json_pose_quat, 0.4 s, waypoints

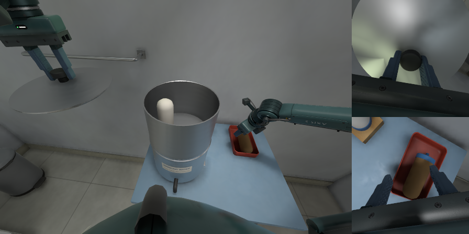R 487 -381 783, 40 -10 -91, 35 -91 25, 72. L 476 244 1102, 0 -1 -100, 0 100 -1, 35. Base. Camera 112 -11 1252, 73 -9 -68, -13 -99 0
{"right": {"position": [0.487, -0.381, 0.783], "rotation": [0.090, 0.958, 0.199, 0.189], "gripper": 0.072}, "left": {"position": [0.476, 0.244, 1.102], "rotation": [0.001, -0.001, 1.000, -0.005], "gripper": 0.035}, "base": [0.000, 0.000, 0.000]}

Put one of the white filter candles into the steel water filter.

{"right": {"position": [0.543, -0.337, 0.823], "rotation": [0.095, 0.812, 0.569, 0.095]}, "left": {"position": [0.476, 0.244, 1.101], "rotation": [-0.005, -0.001, 1.000, -0.007], "gripper": 0.000}, "base": [-0.001, 0.000, 0.000]}
